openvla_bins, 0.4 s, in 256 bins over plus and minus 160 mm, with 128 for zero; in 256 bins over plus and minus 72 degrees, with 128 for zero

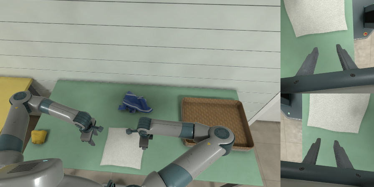R 26 309 1069, 1 59 81, 11 -80 58, 40. L -286 284 1092, 1 58 81, -11 81 -58, 56. Base. Camera 1228, -2 -58 -81

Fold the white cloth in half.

127 128 128 128 128 128 80 127 128 128 128 128 128 111 129 108 128
